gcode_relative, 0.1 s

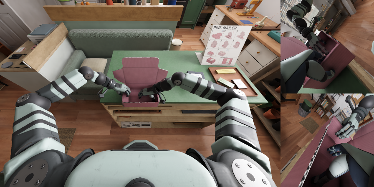R 451 -45 863, 1 2 -100, 22 98 2, 81, tips 13 -9 102, 18 89 104, 3 90 105, -11 90 102. L 459 106 891, 1 -12 -99, -1 99 -12, 17, tips 13 -26 103, 17 -56 105, 3 -57 105, -10 -58 102. Base. Head 0 57. Camera 120 -2 1442, 54 0 -84, 0 -100 0

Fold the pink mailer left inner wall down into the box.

T2 G91 G1 X0.3 Y0.1 Z0.1 A-1.0 B0.0 C-0.1 S1.8
T2 M100 (thumb) -0.1 -1.2 -0.7
T2 M100 (index) 0.0 1.0 -0.9
T2 M100 (middle) 0.4 1.0 -0.8
